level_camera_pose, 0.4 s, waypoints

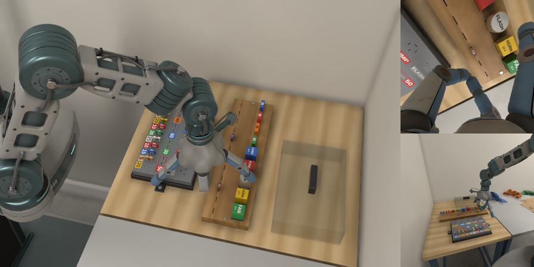R 17 959 696, 7 100 0, 1 0 -100, 0, tips 0 -8 157, 107 0 151, 0 11 157, -114 0 147. Base. Camera 1833, 1 75 66, 100 -1 0
R504740424507600500501500400000t500500500i500500500m500500500r500500500 B500500500

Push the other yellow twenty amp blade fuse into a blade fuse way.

R484740434504600504569500427000t500503498m500494497r500500499
